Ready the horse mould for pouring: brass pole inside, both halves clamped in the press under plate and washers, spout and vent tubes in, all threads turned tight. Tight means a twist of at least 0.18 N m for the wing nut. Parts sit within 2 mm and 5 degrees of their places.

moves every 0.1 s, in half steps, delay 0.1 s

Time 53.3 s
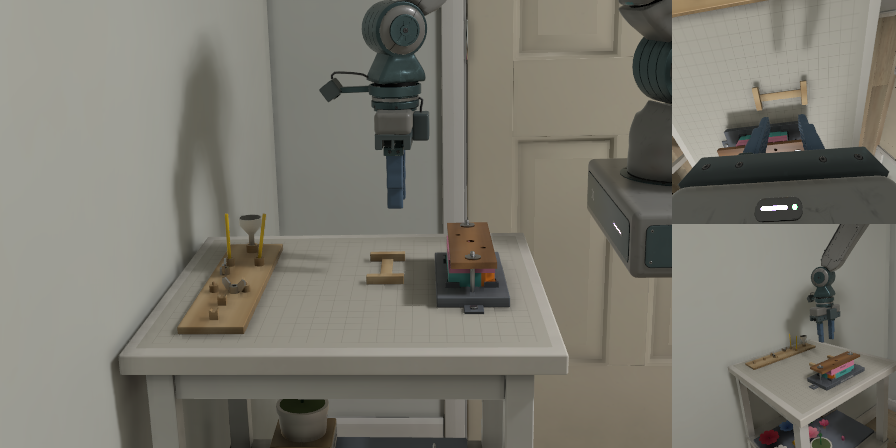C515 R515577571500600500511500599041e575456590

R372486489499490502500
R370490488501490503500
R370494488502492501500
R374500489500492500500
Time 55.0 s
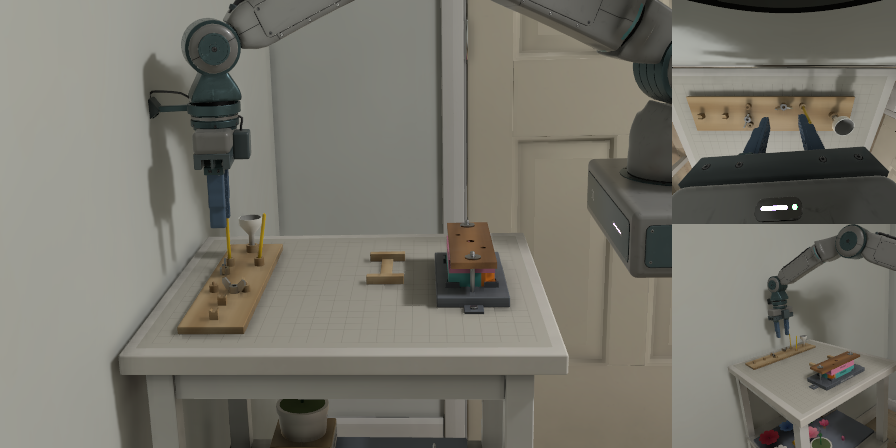C515 R459583566500600500499500600041e540495586

R500556500
R500558500
R500548500
R503532499
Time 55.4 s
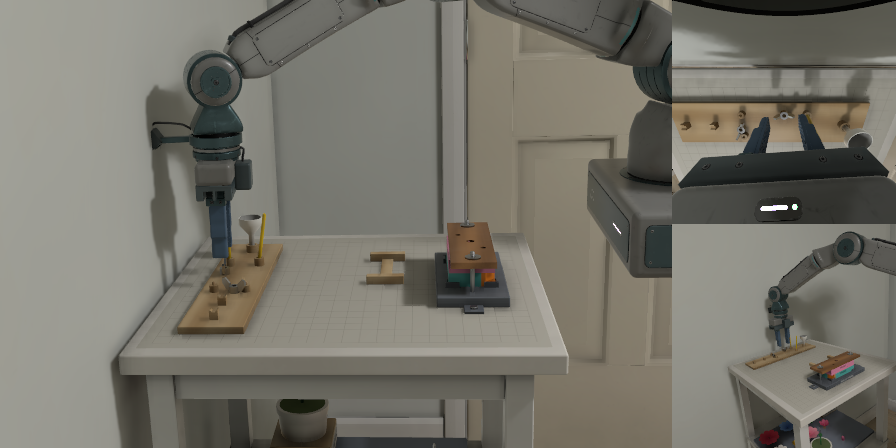C515 R458593566500600500499500600041e538499585

R502520501
R500508500
hold
R500500500
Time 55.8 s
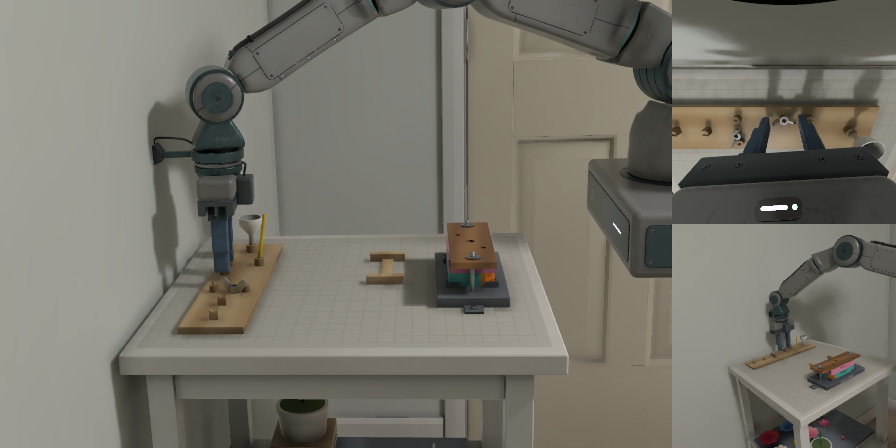C515 R459597566500600500499500600041e537501585

R500500500500500500487
hold
hold
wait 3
R502486501
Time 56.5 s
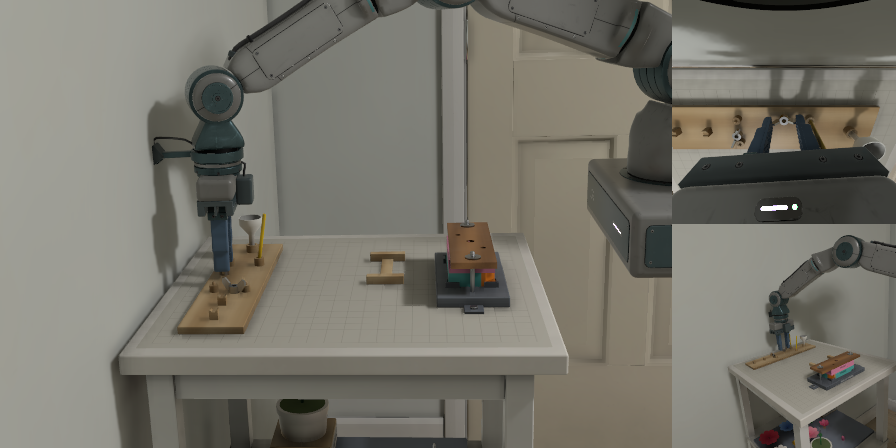C515 R459597566500600500499500600033e537501585

R502466501500498500500
R509434501500490500500
R521412503500480500500
R553406505500462500500
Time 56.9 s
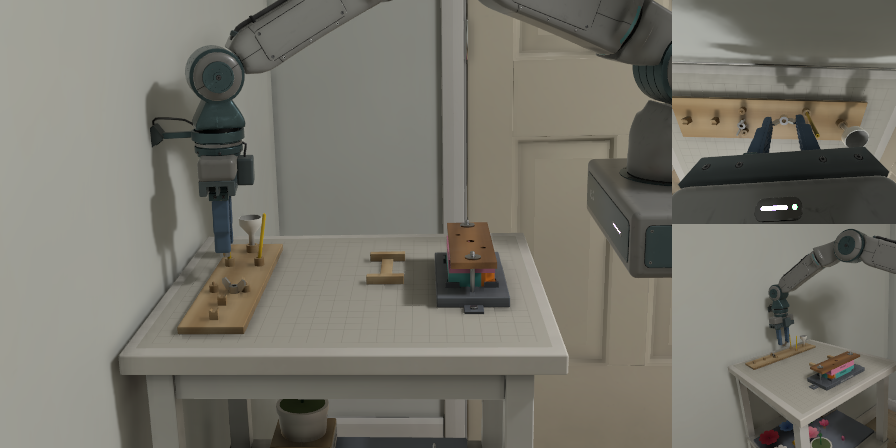C515 R461585566500600500492500600033e540493586

R584414508500448500500
R611432509501436498500
R623452512501430498500
R627470512501424498500
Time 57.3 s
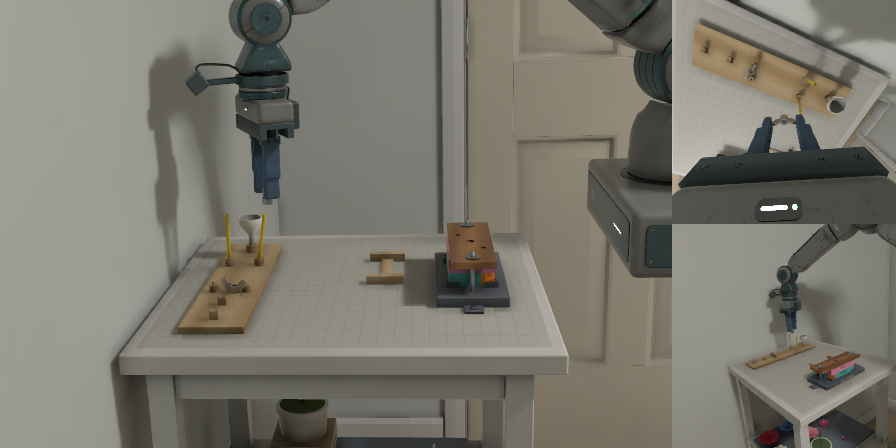C515 R478571567499600500457500590033e551476591

R630482512501420498500
R632492513501418498500
R633500511501418498500
R633508511501422498500
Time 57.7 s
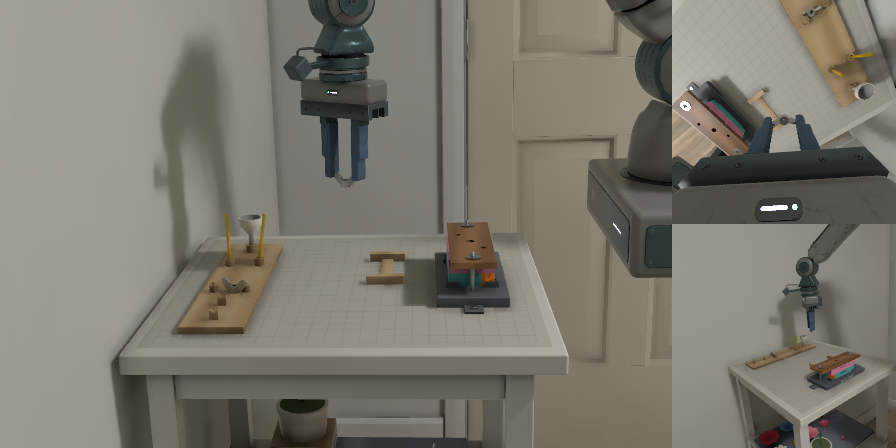C515 R505568570500600500415500553033e569459598

R630516512503426499500
R624526510500434500500
R615534510500442500500
R593542508501456498500
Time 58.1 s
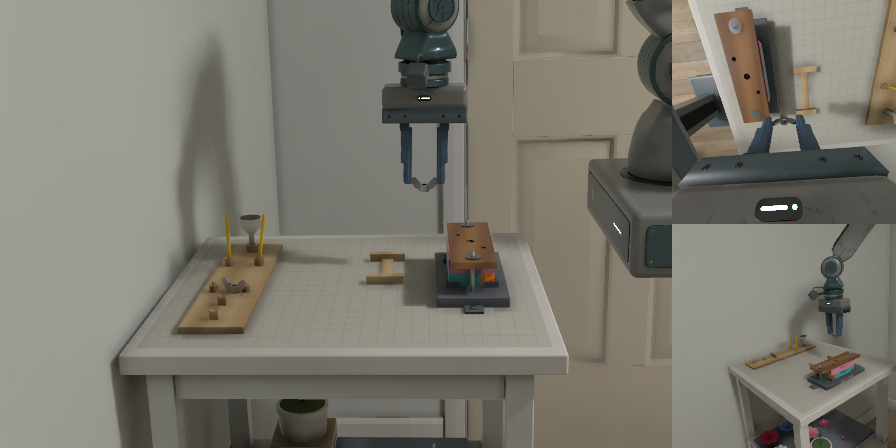C515 R531572572499600500400499505033e584450601

R564544505501470498500
R533540503501484498500
R513528501500492500500
R504514500
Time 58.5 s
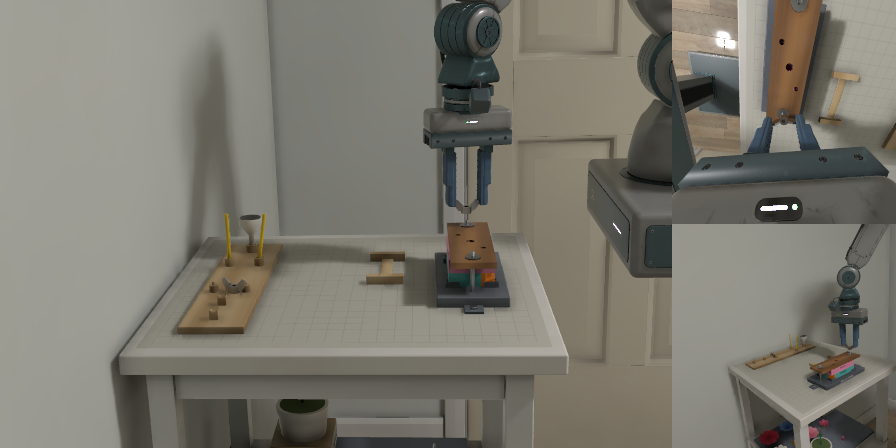C515 R543580573500600500401500485033e587449601

hold
hold
hold
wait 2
R499502502
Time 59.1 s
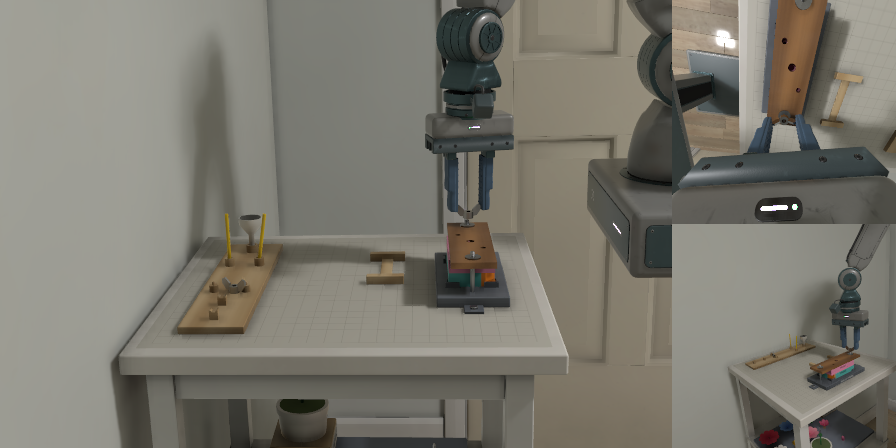C515 R543581573500600500401500484033e585450601

R499504502
R500506500
R500506500
R500508500
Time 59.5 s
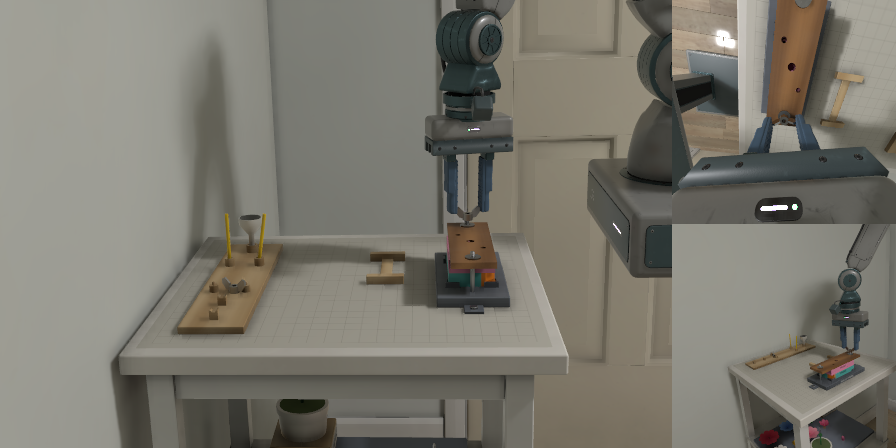C515 R543582573500600500401500485033e585450601

R500508500
R500500500
hold
hold
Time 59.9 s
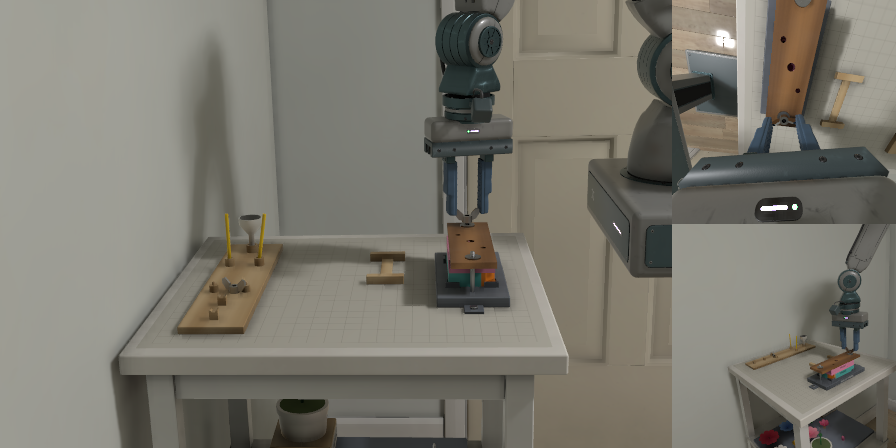C515 R543582573500600500401500485033e584450600

hold
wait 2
R502500501498546499500
R502502501498592499500
R502502501498616499500
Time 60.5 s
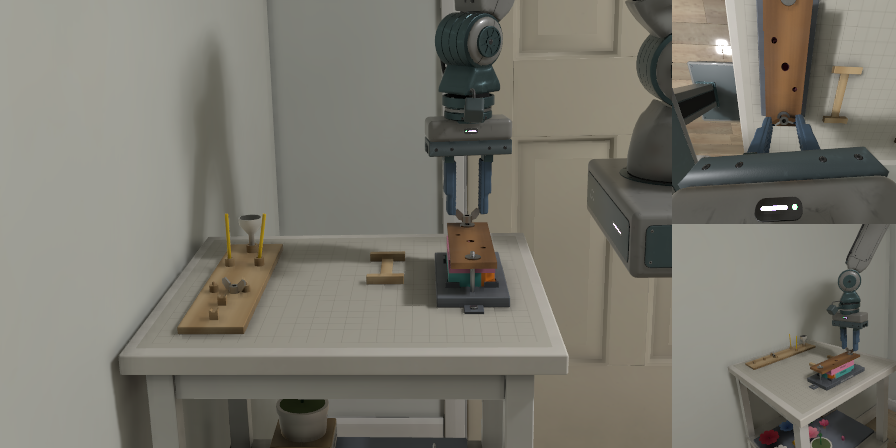C515 R543582573500600499400500505033e584450600

R503502499498618499500
R503502499498618499500
R503502499499616497500
R503502499499616497500
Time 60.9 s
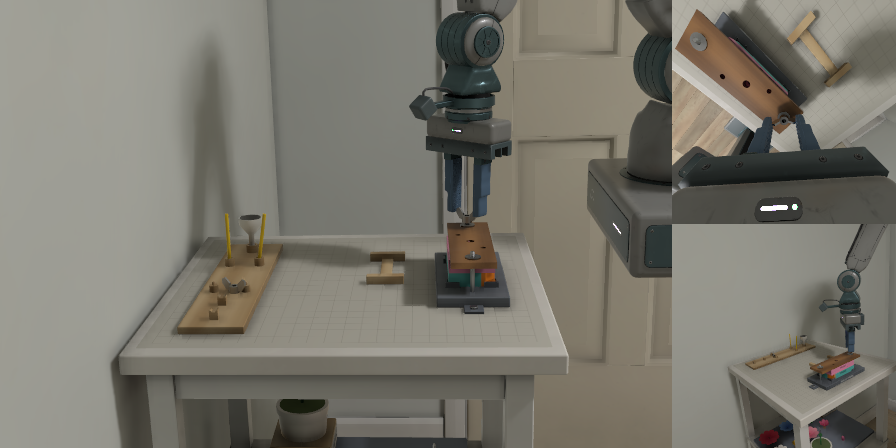C515 R543582573499600500445499584033e587450593

R503502499498610499511
R503502499498572499500
R501500498498530499500
hold
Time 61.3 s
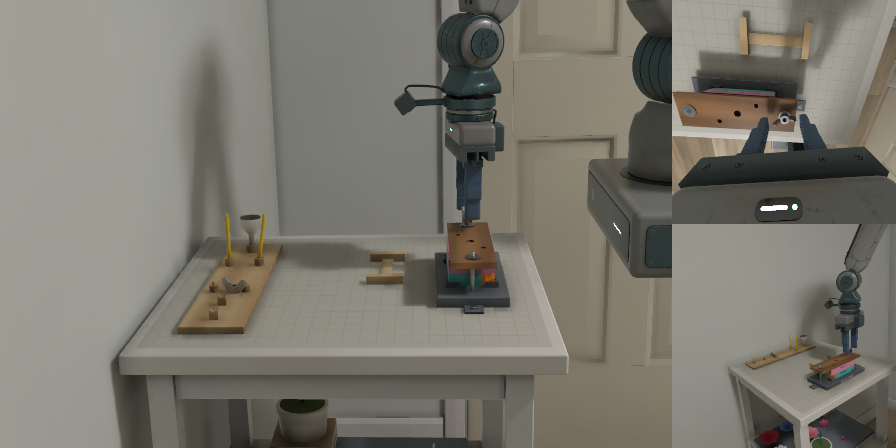C515 R543583573500600500494500600044e588449590

R497500501
R486500501
R474502505
R468502518
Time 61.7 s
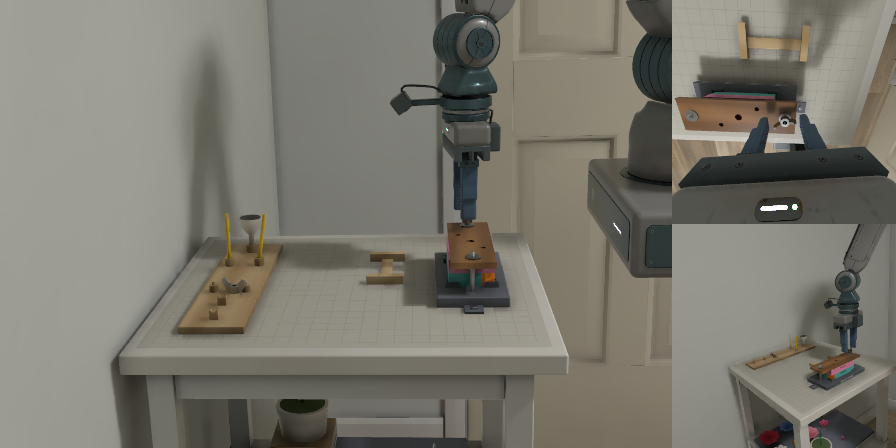C515 R540583573500600500495500600044e586450590

R471500534
R487500546
R505500547500502500500
R529500538
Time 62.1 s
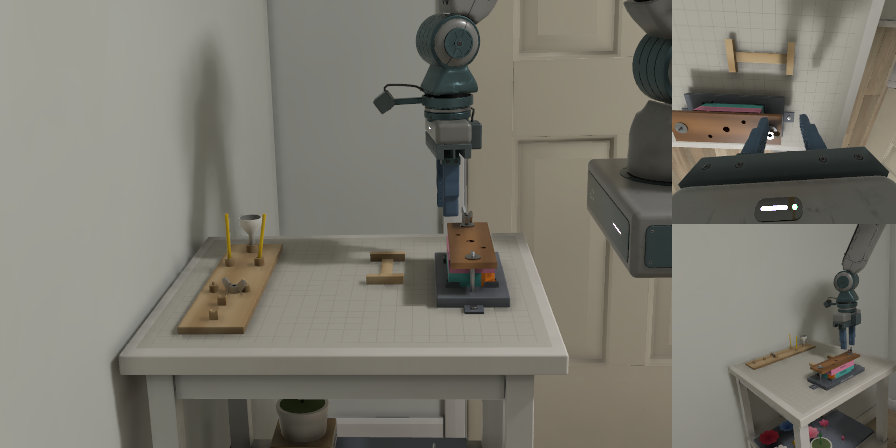C515 R537583580500600500495500600044e584451593

R544500524500502500500
R552500503500504500500
R550502486
R534500466500502500500
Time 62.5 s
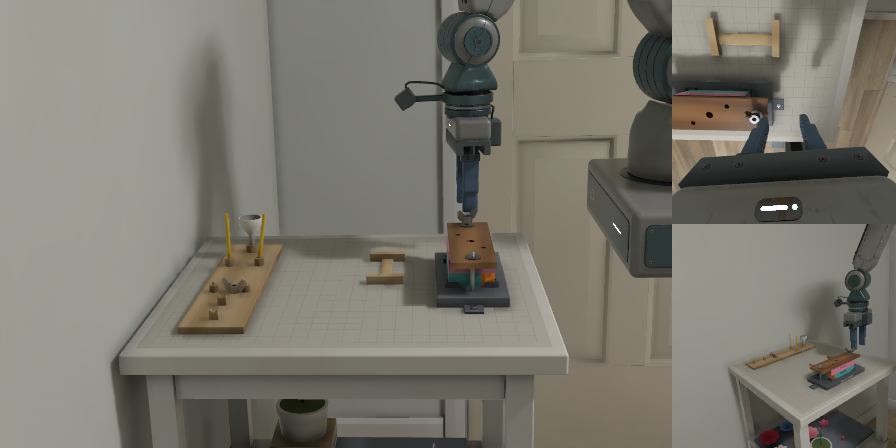C515 R546583584500600500498500600044e589449595

R509500457500502500500
R482500459500502500500
R462500470500502500500
R448500493500504500500
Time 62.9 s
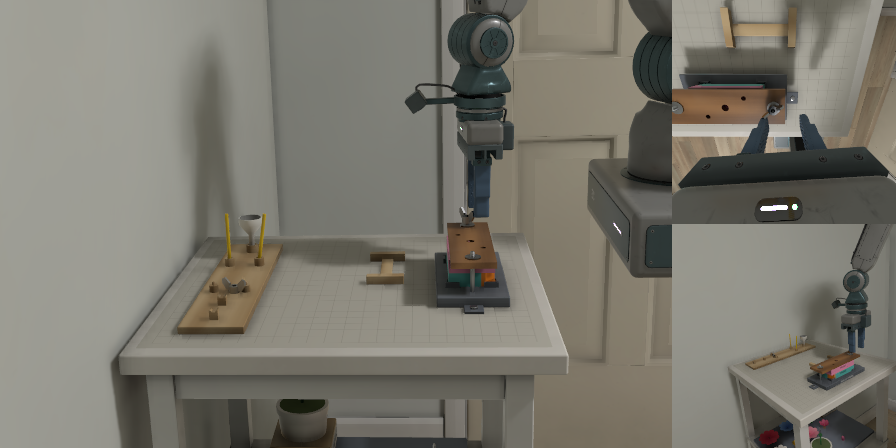C515 R546583576500600500499500600044e590448592

R448500513
R463500532499504502500
R487500541
R516500540500502500500
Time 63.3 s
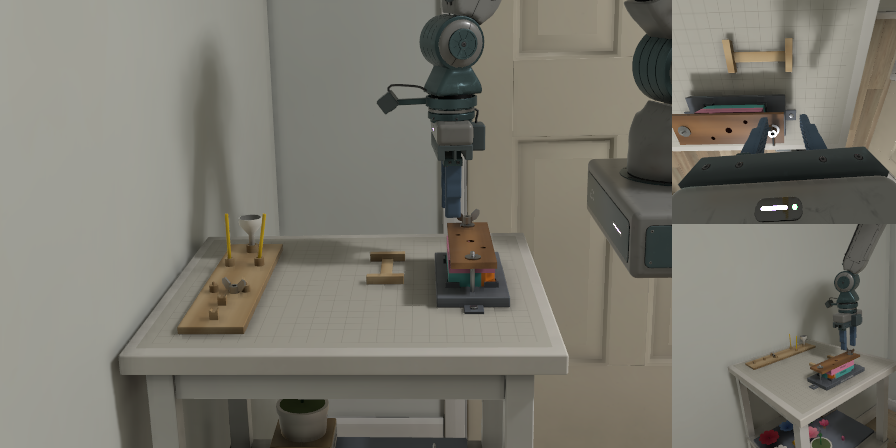C515 R538583579500600500502500600045e585451592

R537502531500502500500
R550502513500504500500
R553500492
R542500472501502498500
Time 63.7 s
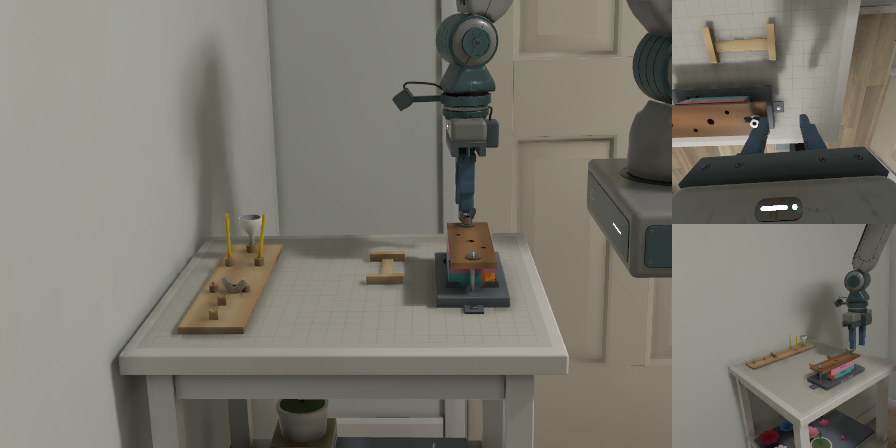C515 R545583584500600500504500600044e588449595

R520500458500502500500
R492502458
R471500467500502500500
R453500486500504500500
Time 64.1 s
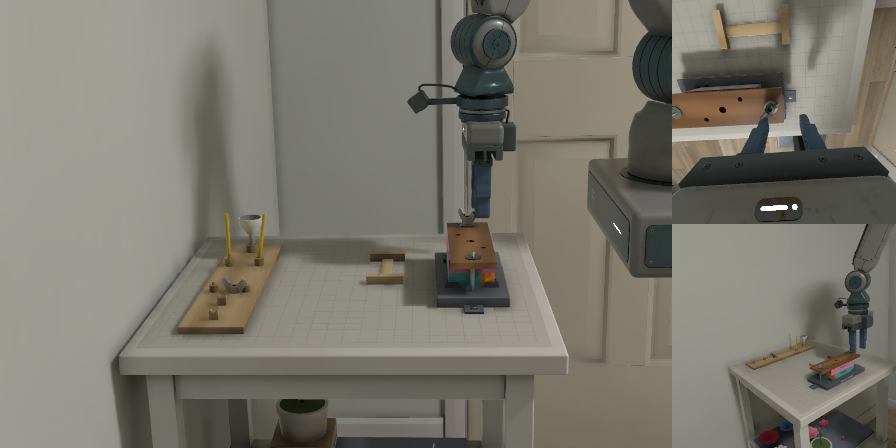C515 R547584577500600500505500600044e590448592

R446500505498504499500
R457500526498504499500
R477500540
R505500542
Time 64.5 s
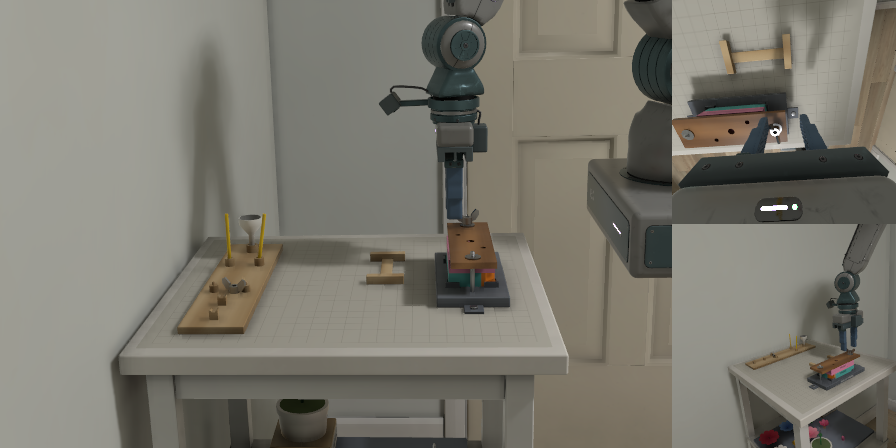C515 R538584579501600500508500600045e584451592

R529500538502504501500
R548500521
R554500499500504500500
R548502477
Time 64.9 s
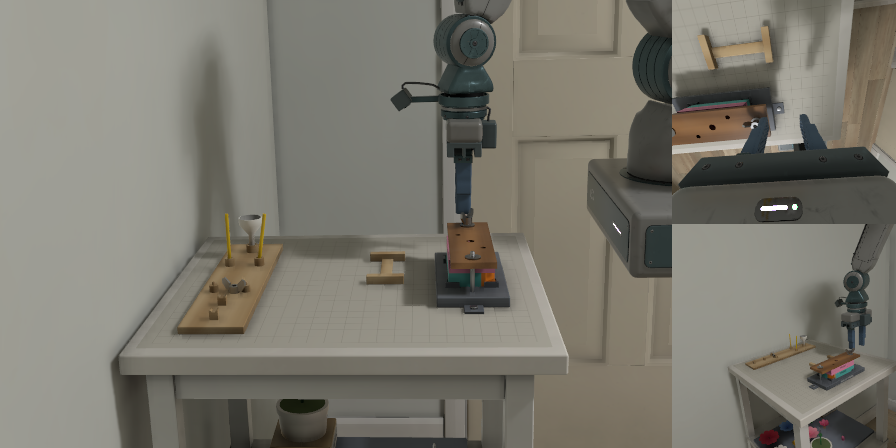C515 R546584584500600500511500599044e589449594

R530500462500502500500
R502500457500502500500
R478500462500502500500
R458500477500502500500
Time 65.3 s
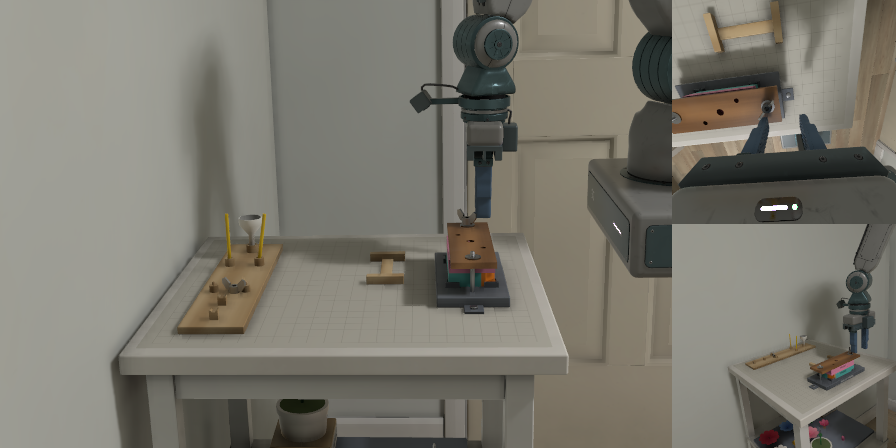C515 R548584577500600500512500599044e591448592

R448500497500502500500
R451500520498504499500
R467500536
R495500544499504502500
